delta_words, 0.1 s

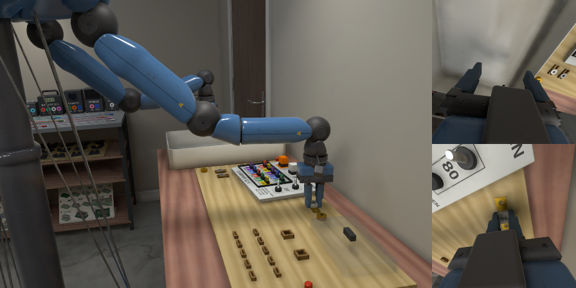R 271 471 947, -1 100 0, 100 1 2, 21. L -50 364 1453, 0 100 0, 36 0 -93, 94. Base. Camera 497, -1 28 96, 100 4 0

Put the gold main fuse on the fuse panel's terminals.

R up 2 away 1 tipaway 0 close 21 L right 0 B500500500
